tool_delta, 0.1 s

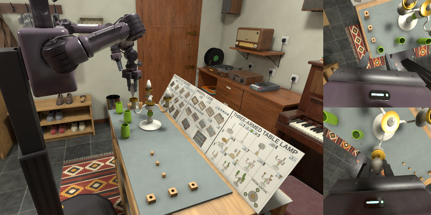R -174 400 1158, 0 100 0, 91 -1 -42, 33. L -302 345 1470, 21 98 0, 3 0 -100, 46. Base. Camera 714, 1 41 91, 100 -1 0

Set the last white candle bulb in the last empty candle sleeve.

R500501507500500500467 L501501500500500500500 B500500500
